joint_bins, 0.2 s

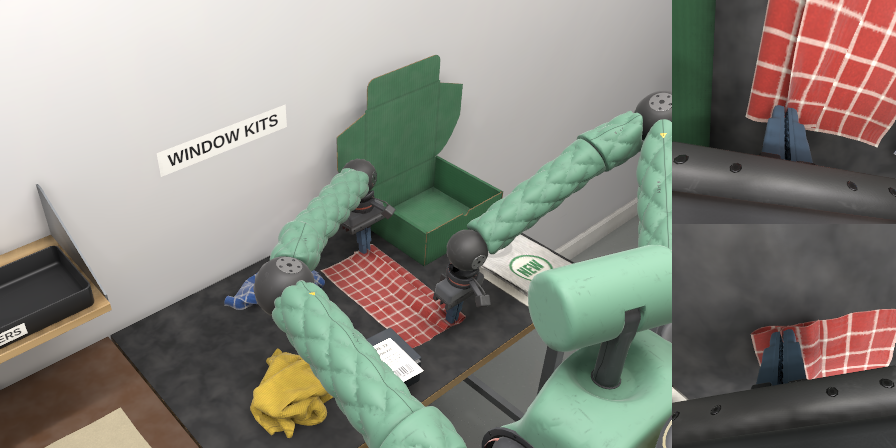R joints -51 131 44 138 90 -61 80, 542 -210 22, 10 1 -99, -1 100 1, 2. L joints 96 -1 -101 61 106 -86 61, 868 -222 21, -11 0 -99, -1 100 0, 2. Torso joints 492. Base. Camera -289 776 1223, 63 -50 -59, -62 -78 -2

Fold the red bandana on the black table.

127 129 129 128 128 128 129 0 128 130 128 130 128 128 128 12 127 128 128 128
